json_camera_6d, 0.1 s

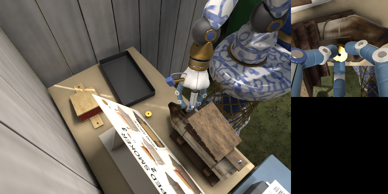R 149 34 648, -5 83 56, 12 -55 82, 15, tips 0 -11 143, 15 9 146, -16 9 146. Base. Camera 719, -1 -55 -83
{"arm": {"position": [0.149, 0.034, 0.648], "rotation": [-0.991, -0.107, 0.074, 0.121, -0.552, 0.825], "gripper": 0.015, "thumb": [0.000, -0.011, 0.143], "index": [0.015, 0.009, 0.146], "middle": [-0.016, 0.009, 0.146]}, "base": [0.000, 0.000, 0.000]}

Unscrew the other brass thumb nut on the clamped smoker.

{"arm": {"position": [0.149, 0.036, 0.647], "rotation": [-0.961, 0.233, -0.150, -0.251, -0.503, 0.827], "gripper": 0.000, "thumb": [0.000, 0.002, 0.136], "index": [-0.009, -0.005, 0.129], "middle": [0.010, -0.005, 0.129]}, "base": [0.000, 0.000, 0.000]}
